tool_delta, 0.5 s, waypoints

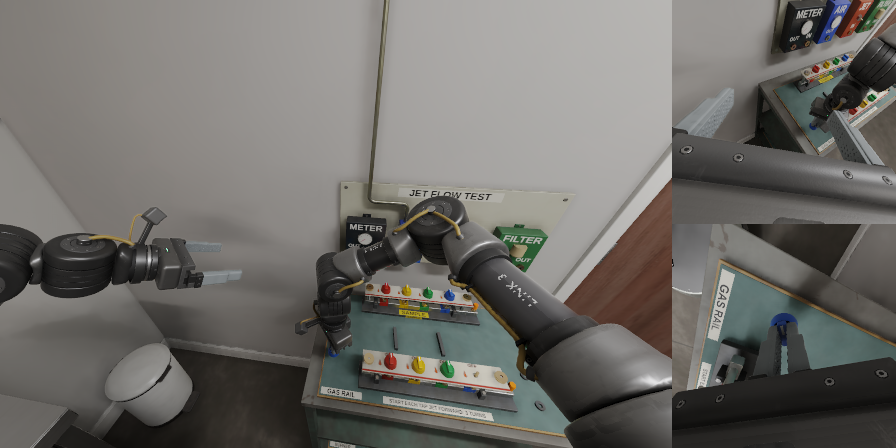R -7 647 345, -1 100 0, -51 0 86, 9. L -245 335 367, 65 49 58, 67 -1 -74, 110. Base. Camera 722, 0 55 84, 100 0 0

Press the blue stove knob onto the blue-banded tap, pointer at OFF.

R470470409500499536491 L500500500 B500500500
